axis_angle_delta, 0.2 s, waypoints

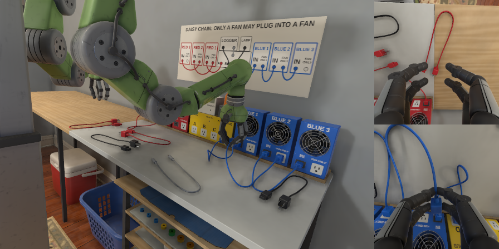R 506 -256 92, 18 5 -98, -22 98 1, 0, tips 18 -5 146, 18 4 146, -18 16 146, -18 -18 146. L 370 454 156, 9 0 -100, 0 100 0, 34, tips 18 25 147, 18 -25 147, -18 -25 147, -18 25 147. Base. Camera -188 -612 344, 74 62 -26, 65 -75 9

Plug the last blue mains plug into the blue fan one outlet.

right position: 3.6 -1.7 -2.9; rotation: -0.04 -0.05 -1.00 9.3; thumb: 0.0 2.9 -1.9; index: 0.0 -4.0 -3.1; middle: 0.0 -4.0 -2.5; ring: 0.0 4.0 -2.4
left position: 0.0 0.0 0.0; gripper: 3.4; thumb: 0.0 0.0 0.1; index: 0.0 0.0 0.0; middle: 0.0 0.0 0.0; ring: 0.0 0.0 0.0
base: 0.0 0.0 0.0
